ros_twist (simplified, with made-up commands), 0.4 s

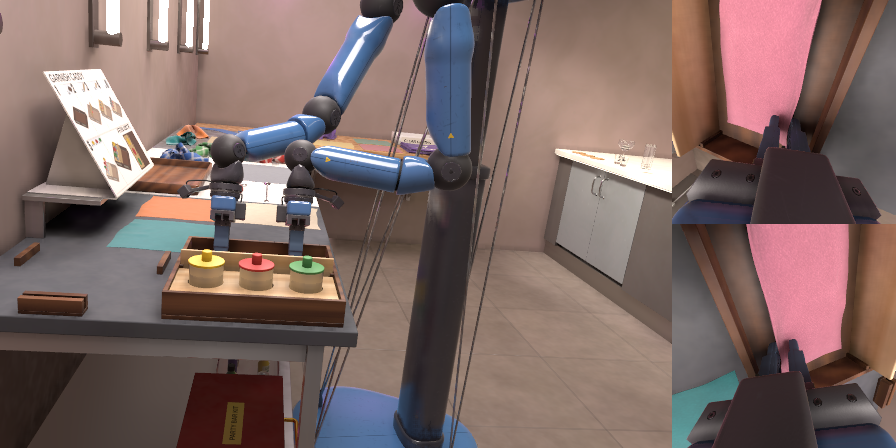R 482 199 876, 3 31 -95, 9 95 31, 16. L 324 215 877, 3 31 -95, -9 -95 -31, 16. Base. Camera 513 1397 1286, -22 -94 -26, -98 20 10

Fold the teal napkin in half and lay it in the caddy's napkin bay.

right_twist: {linear: {x: 0.000, y: -0.008, z: 0.020}, angular: {x: 0.00, y: 0.00, z: 0.00}}
right_gripper: {position: 0.016}
left_twist: {linear: {x: -0.001, y: -0.007, z: 0.019}, angular: {x: 0.00, y: 0.00, z: 0.00}}
left_gripper: {position: 0.016}
cmd_vel: {linear: {x: 0.000, y: 0.000}, angular: {z: 0.000}}
